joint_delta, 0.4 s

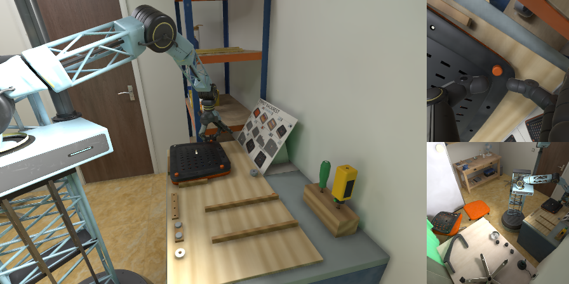R joints -77 67 25 71 -33 46 32, 48 834 77, 1 4 -100, 21 98 4, 27, tips 0 -26 158, 30 118 162, 0 24 160, -30 123 158. Torso joints 690. Base. Camera 798 -8 588, -60 68 -43, 77 64 -5

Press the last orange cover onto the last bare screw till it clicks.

R594491550543443521284501t500499500i500506494m500499500r500501499 B500500500
